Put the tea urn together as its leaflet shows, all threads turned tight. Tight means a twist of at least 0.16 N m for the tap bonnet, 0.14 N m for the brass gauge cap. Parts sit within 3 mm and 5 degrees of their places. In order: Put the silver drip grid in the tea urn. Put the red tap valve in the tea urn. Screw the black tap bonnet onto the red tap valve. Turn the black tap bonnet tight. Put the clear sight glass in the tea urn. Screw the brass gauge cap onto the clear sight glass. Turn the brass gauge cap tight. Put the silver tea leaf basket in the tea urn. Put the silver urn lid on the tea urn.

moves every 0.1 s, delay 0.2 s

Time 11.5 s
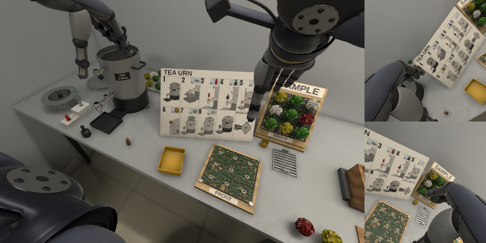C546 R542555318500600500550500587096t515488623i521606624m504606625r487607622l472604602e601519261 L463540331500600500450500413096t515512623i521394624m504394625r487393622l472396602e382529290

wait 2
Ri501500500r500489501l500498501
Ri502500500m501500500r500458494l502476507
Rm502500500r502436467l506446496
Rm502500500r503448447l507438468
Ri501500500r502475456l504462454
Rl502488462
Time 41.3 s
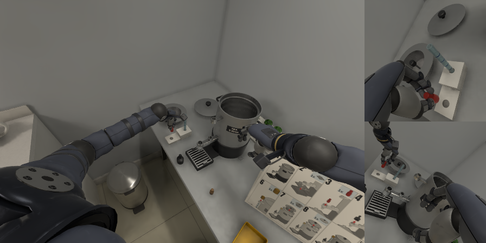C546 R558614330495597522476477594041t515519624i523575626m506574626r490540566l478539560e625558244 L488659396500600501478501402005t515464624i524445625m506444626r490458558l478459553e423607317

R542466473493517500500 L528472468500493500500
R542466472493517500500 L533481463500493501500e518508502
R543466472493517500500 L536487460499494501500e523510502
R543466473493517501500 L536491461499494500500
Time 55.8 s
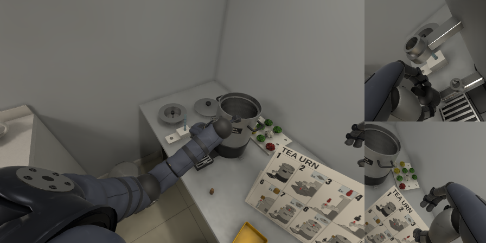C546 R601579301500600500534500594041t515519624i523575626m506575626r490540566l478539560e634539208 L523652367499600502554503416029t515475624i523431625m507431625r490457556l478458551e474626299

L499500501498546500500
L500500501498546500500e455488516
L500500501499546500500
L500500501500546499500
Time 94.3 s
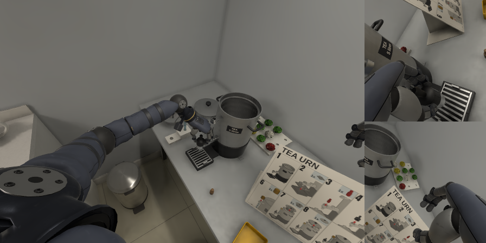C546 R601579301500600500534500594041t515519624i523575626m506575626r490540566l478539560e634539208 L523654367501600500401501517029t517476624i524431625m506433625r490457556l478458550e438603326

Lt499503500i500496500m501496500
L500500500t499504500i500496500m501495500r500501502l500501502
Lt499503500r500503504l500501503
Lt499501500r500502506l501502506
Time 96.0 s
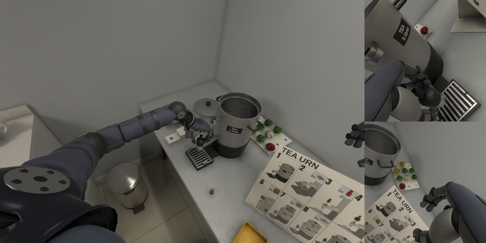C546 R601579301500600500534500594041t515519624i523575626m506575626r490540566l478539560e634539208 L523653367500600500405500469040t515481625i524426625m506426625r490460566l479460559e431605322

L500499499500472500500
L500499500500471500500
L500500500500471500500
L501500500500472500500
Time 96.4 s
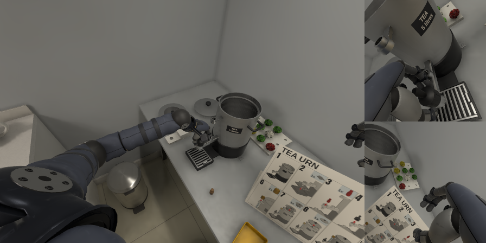C546 R601579301500600500534500594041t515519624i523575626m506575626r490540566l478539560e634539208 L523653367500600500427500432040t515481625i524426625m506426625r490460566l479461560e431610318

L500499500500473501500
L500492499500477501500
L500481499500483501500
L495471500500491501500
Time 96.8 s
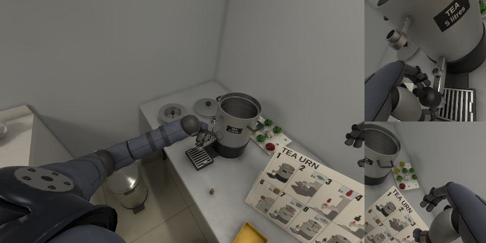C546 R601579301500600500534500594041t515519624i523575626m506575626r490540566l478539560e634539208 L523653367500600500461500408040t515481625i524426625m506426625r490460566l479461560e438616314

L488464500500499500500
L482467510500505500500
L478475525500511500500
L479485540499515500500
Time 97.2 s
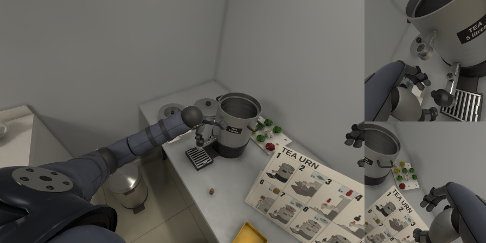C546 R601579301500600500534500594041t515519624i523575626m506575626r490540566l478539560e633539208 L519639367501600500471500404040t515481625i524426625m506426625r490460566l479461560e440615316

L483493552499518500500
L486498557500519500500
L487500558501519500500
L488506552501517500500
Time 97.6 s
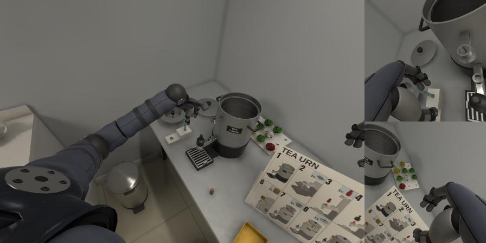C546 R601579301500600500534500594041t515519624i523575626m506574626r490540566l478539560e634539208 L512634383500600499452499412040t515481625i524426625m506426625r490460566l479461560e434606322

L490515542501514499500
L494522526500509499500
L498523511500504500500
L500517503
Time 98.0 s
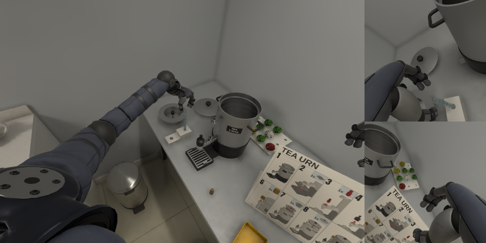C546 R601579301500600500534500594041t515519624i523575626m506574626r490540566l478539560e634539208 L506637407500600499430500428040t515481625i524426625m506426625r490460566l479461560e439599329

L500508500501500500500
hold
hold
L500501500t500498500i500501500m500501500
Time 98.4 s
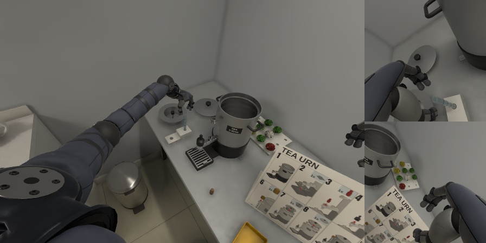C546 R601579301500600500534500594041t515519624i523575626m506574626r490540566l478539560e634539208 L506643409500600500429500430040t515481625i524426625m506426625r490460566l479461560e441600329

L500506500t500494500i500505500m500505500
L501512499
L501518499t500495500i500505500m500505500
L500520500i500502500m500501500
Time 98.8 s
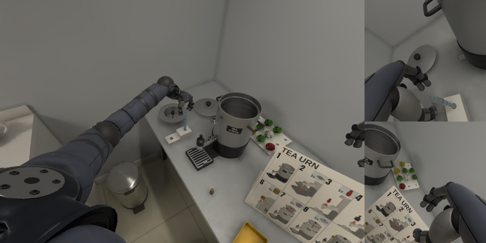C546 R601579301500600500534500594041t515519624i523575626m506575626r490540566l478539560e634539208 L506645409500600500429500430034t515478625i524428626m506428625r490460566l479461560e441600329

L500515501t501491498i499505499m500504499r500500498l500500498
L500508500t500497499i499502499m500502499r500500499l500500499
L500503500t501491498i499505499m500505499r500500498l500499498
Lt500501500i500500501m500500501r500500501l500500501
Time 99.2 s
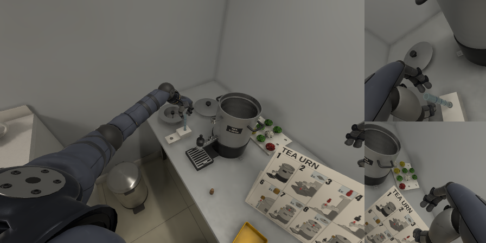C546 R601579301500600500534500594041t515519624i523575626m506575626r490540566l478539560e634539208 L506652409500600500429500430023t515471624i524433625m506433625r490460565l479461559e443602328

Lt500496499i500502500m500502500r500500499l500500499
Lt499506502i501498501m500498501r500500502l500500501
Lt499501501i501503500m500503500r500500501l500500501
Lt499499501i500504500m500504500
Lt500495500i500505500m500505500
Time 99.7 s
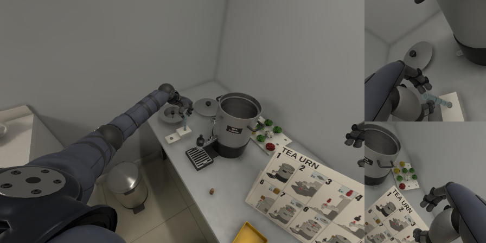C546 R601579301500600500534500594041t515519624i523575626m506574626r490540566l478539560e634539208 L506653409500600500429500430020t515470624i524435625m506434625r490460565l479461559e443602328

Li500505500m500504500
Lt500496500i500505500m500504500
Lt500496500i500505500m500505500
Lt500496500i500505500m500505500
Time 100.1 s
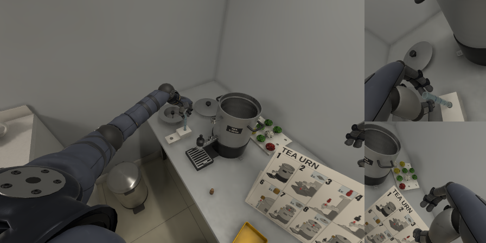C546 R601579301500600500534500594041t515519624i523575626m506575626r490540566l478539560e634539208 L506653409500600500429500430011t515466624i524441625m506440625r490460566l479461560e443602328

Lt500499500i500501500m500501500
Lt501495498i499502499m500501499r500500499l500500499
Lt501492497i499502498m500502498r500500497l501500497
hold
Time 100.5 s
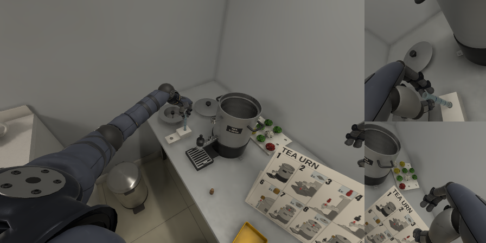C546 R601579301500600500534500594041t515519624i523575626m506574626r490540566l478539560e634539208 L506653409500600500429500430008t515466625i524444626m506442626r490460566l479461560e443602328

Lt500492498i499505499m500504499r500500497
L500500499r500500497l500500498
Ll500500498
Lr500500497l500500498
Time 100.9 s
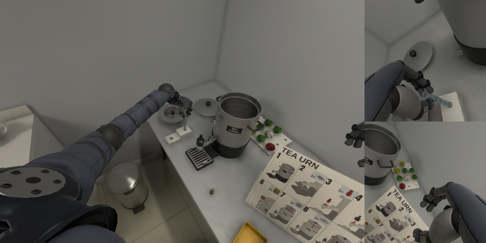C546 R601579301500600500534500594041t515519624i523575626m506575626r490540566l478539560e634539208 L506653409500600500429500430006t515464624i524443626m507442625r490460563l479461557e443602328

L500499500r500500497l501499498
L500493500
L500483500
L500471500r499499499l500499499
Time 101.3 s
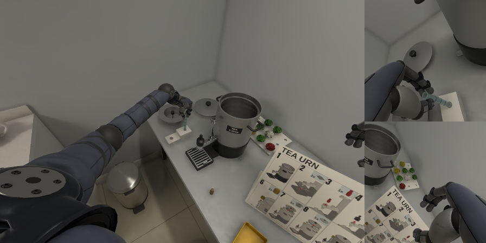C546 R601579301500600500534500594041t515519624i523575626m506575626r490540566l478539560e634539208 L506652409500600500429500430006t515465624i524444626m507443626r491460559l479460554e443602328

L500462500
L502455499e493484509
L504452497m499504498r500498499l500500499
L508448496500499500500
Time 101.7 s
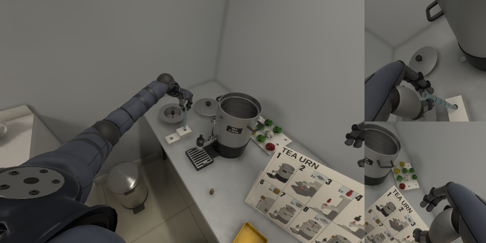C546 R601579301500600500534500594041t515519624i523575626m506575626r490540566l478539560e634539208 L506639409500600500429500430006t515465624i524444626m507442626r490459558l479459553e441599329

L511445494
L513443490499499500500
L513443487499499500500
L513446481500499500500
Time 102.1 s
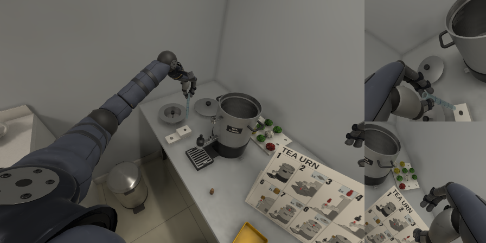C546 R601579301500600500534500594041t515519624i523575626m506575626r490540566l478539560e634539208 L510615407500600500430500429006t515464624i524444626m506443625r490458557l478459552e441591334

L514451474
L519457468
L525462464499501500500
L530470461499502500500
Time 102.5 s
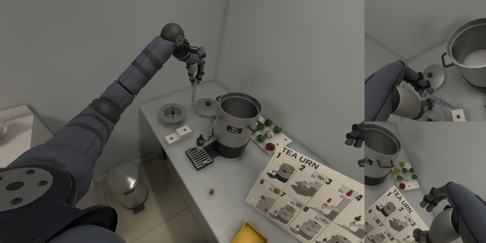C546 R601579301500600500534500594041t515519624i523575626m506574626r490540566l478539560e634539208 L516592397500600500431501428006t515464624i524444626m506443625r490458557l478459552e444584338

L533478461
L530491466500502500500
L524503473
L515511484
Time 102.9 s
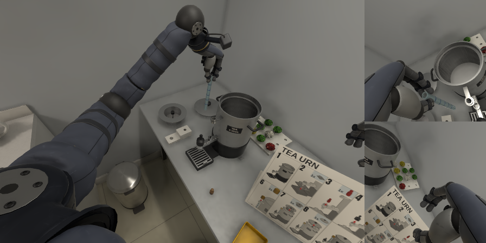C546 R601579301500600500534500594041t515519624i523575626m506574626r490540566l478539560e633539208 L529580380501600500429501429006t515464624i524444626m506443625r490458557l478459552e452580340

L508513493499500500500
L503508499
L501502500
hold
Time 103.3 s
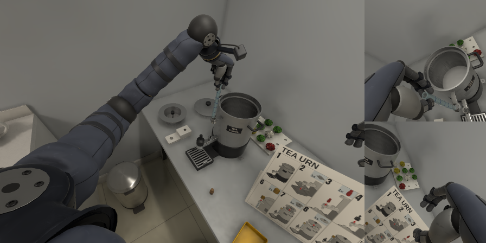C546 R601579301500600500534500594041t515519624i523575626m506574626r490540566l478539560e634539208 L536584374500600500429500430006t515464624i524444626m506443625r490458557l478459552e456583339

hold
L500503499501500498500
L499505498502500497500
L499503499501500498500
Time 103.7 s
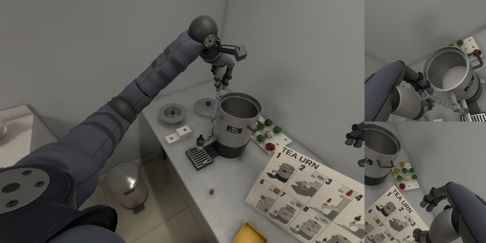C546 R601579301500600500534500594041t515519624i523575626m506575626r490540566l478539560e634539208 L536584374501600500429500430006t515464624i524444626m506443625r490458557l478459552e456583339

hold
L500500500
hold
hold
L499502500
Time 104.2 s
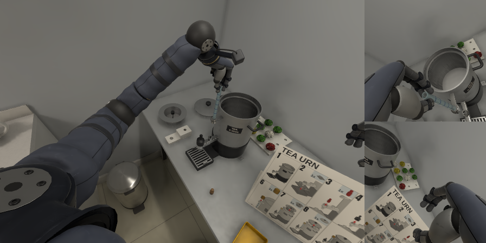C546 R601579301500600500534500594041t515519624i523575626m506575626r490540566l478539560e634539208 L536586373503600501429503430006t515464624i524444626m506443625r490458557l478459552e455585338

L499504500
L500504500
L501504500
hold
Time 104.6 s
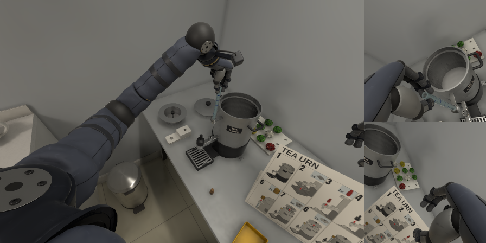C546 R601579301500600500534500594041t515519624i523575626m506575626r490540566l478539560e634539208 L536587373503600501429503430006t515464624i524444626m506443625r490458557l478459552e454586338

hold
hold
L499504499
L499509499
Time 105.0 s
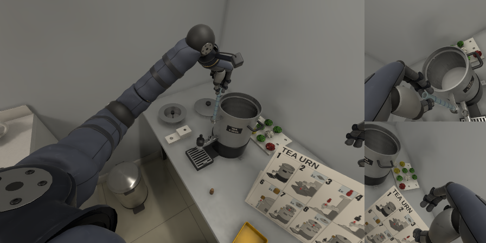C546 R601579301500600500534500594041t515519624i523575626m506575626r490540566l478539560e634539208 L536588373503600501429503430006t515464624i524444626m506443625r490458557l478459552e454586338

L499513500
L500516500500500499500e492507496
L500521500
L499525500
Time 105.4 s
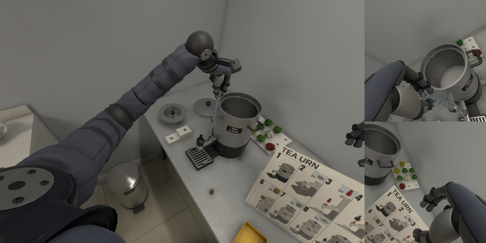C546 R601579301500600500534500594041t515519624i523575626m506575626r490540566l478539560e634539208 L536592373503600501429503430006t515464624i524444626m506443625r490458557l478459552e453588337

L499529500
L500530500
L500530500
L500528500
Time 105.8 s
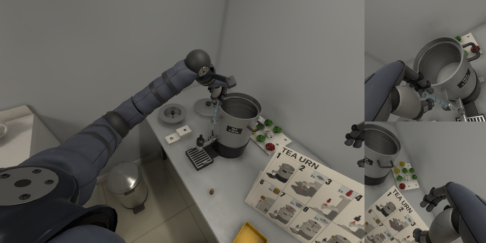C546 R601580301500600500534500594041t515519624i523575626m506574626r490540566l478539560e634539208 L536604373504600501429504430006t515464624i524444626m506443625r490458557l478459552e449594334

L500521500
L500513499
hold
L500501500
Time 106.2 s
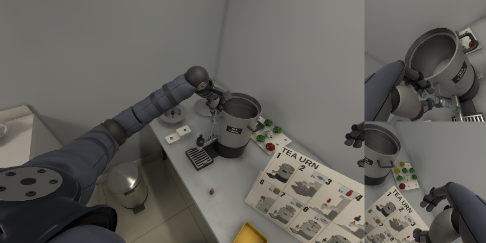C546 R601580301500600500534500594041t515519624i523575626m506574626r490540566l478539560e634539208 L536615373504600501429504430006t515464624i524444626m506443625r490458557l478459552e447599331

hold
hold
L500501500
L500503500
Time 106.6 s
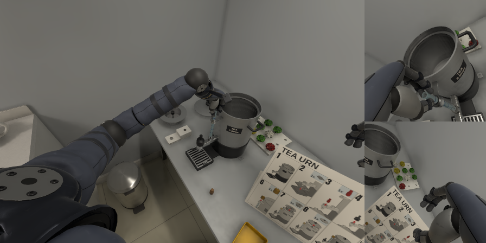C546 R601580301500600500534500594041t515519624i523575626m506575626r490540566l478539560e634539208 L536616373504600501429504430006t515464624i524444626m506443625r490458557l478459552e447600330

L500505500
L500504500
Lt500493498
L499501499
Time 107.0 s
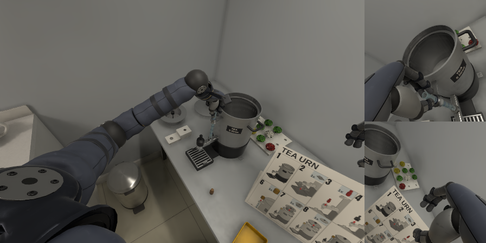C546 R601580301500600500534500594041t515519624i523575626m506575626r490540566l478539560e634539208 L536617373504600501429504430006t515464624i524444626m506443625r490458557l478459552e447600330

hold
L500500500
hold
L500501500
L500503500
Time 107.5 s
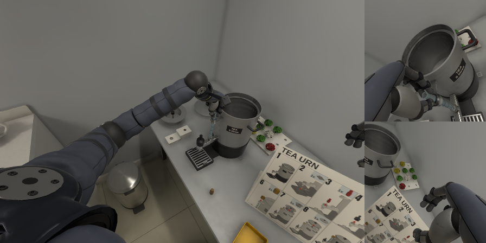C546 R601580301500600500534500594041t515519624i523575626m506574626r490540566l478539560e634539208 L535618373504600501429504430006t515465624i524444626m506443625r490458557l478459552e446600330

L500504500
L500504500
L500502500501500500500
hold
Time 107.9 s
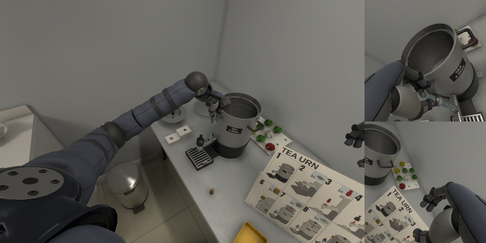C546 R601580301500600500534500594041t515519624i523575626m506574626r490540566l478539560e634539208 L536619373504600501429504430006t515465624i524444626m506443625r490458557l478459552e446601329

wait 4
L499499500
hold
hold
hold
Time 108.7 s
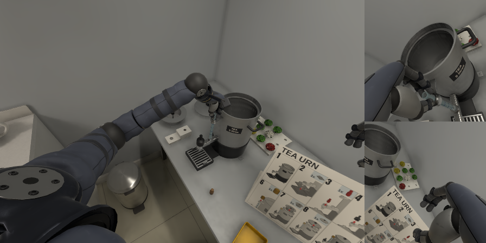C546 R601580301500600500534500594041t515519624i523575626m506575626r490540566l478539560e634539208 L535619374504600502429504430006t515465624i524444626m506443625r490458557l478459552e446601329

L500502500
L500505500
L500506500
L500505500
hold
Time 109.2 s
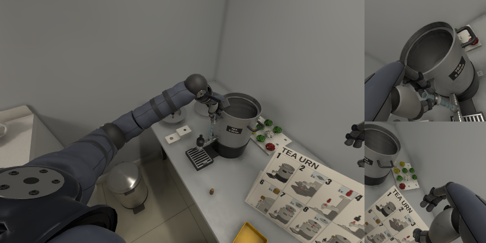C546 R601580301500600500534500594041t515519624i523575626m506575626r490540566l478539560e634539208 L535621374504600502429504430006t515465624i524444626m506443625r490458557l478459552e446601329

hold
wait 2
R504506495500505500500 Lt500497499i500502499m500502499
R509513490500512501500 Lt500499500i500501500m500501500
R516522483499519502500 Lt500501500i500498500m500498500
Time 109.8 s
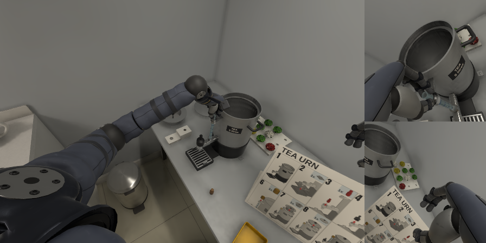C546 R601580301500600500535500594041t515519624i523575626m506575626r490540566l478539560e634539208 L535621374504600502429504430006t515465624i524444626m506443625r490458557l478459552e446602328

R521530477499525502500 L500500499t500503500i500497500m500497500
R522534475499528502500e501509486 L500496500t500504500i500496500m500495500
R523534474499529502500 L500490500t500508500i500490500m500491501r500500502l500500502
R523533474500529502500 L500483500t500510500i500487500m500489500r500500503l500500503
